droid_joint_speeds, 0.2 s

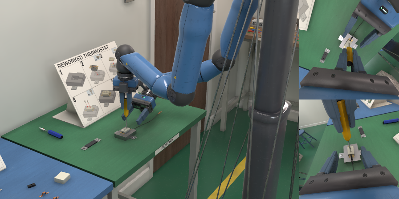R joints -15 7 63 70 -69 77, 435 81 62, 0 91 -42, 100 0 0, 66. L joints -16 4 104 0 -108 127, 439 115 134, 0 0 -100, -93 -37 0, 17. Torso joints 841. Base. Camera -571 1480 916, 50 -76 -41, -84 -55 1

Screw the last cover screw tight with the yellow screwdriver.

[0.00, 0.00, 0.00, 0.00, 0.00, 0.00, 0.30, 0.00, 0.00, 0.00, 0.00, 0.00, -1.98, 1.00, 0.000, 0.000, 0.000, 0.00]
